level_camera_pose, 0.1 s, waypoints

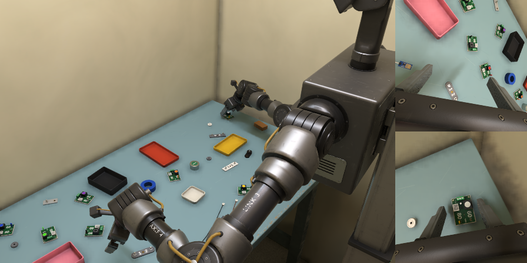R 158 920 1631, -36 82 45, 78 0 62, 62. L -231 826 755, -38 83 41, 23 -34 91, 110. Base. Camera 954, 0 54 84, 100 -1 0
R539730658464582545578500562062 L442706439462583541523466591110 B500500500

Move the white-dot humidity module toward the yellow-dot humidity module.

R539734658 L442707439462583541524466591110
